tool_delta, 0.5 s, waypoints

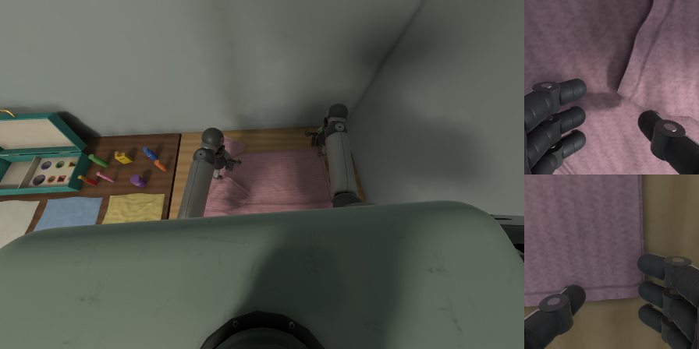R 280 738 467, 0 100 -1, -5 1 100, 41, tips 0 -30 145, 23 28 146, 0 29 147, -23 28 147. L -181 747 345, -3 100 -9, -36 -10 -93, 40, tips 0 30 145, 23 -28 147, 0 -28 146, -23 -27 146. Base. Head -4 66. Camera 788, 0 91 40, 100 0 0

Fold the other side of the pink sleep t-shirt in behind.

R500500505500500500499t500499500i500500500m500500500r500500500 L481451485503499505501t500500500i500500500m500500500r500499500 B500500500 E499500
